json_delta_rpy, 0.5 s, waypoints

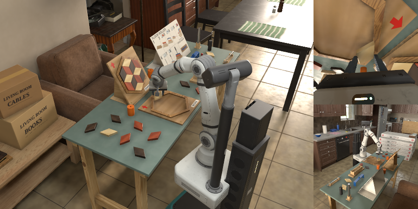R 560 -100 72, 31 -33 -89, 71 71 -1, 50. Base. Camera -551 1069 1179, 56 -58 -60, -72 -69 0

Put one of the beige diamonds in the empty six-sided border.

{"arm": {"position": {"x": 0.0, "y": 0.0, "z": -8.0}, "grip": 0.37}}
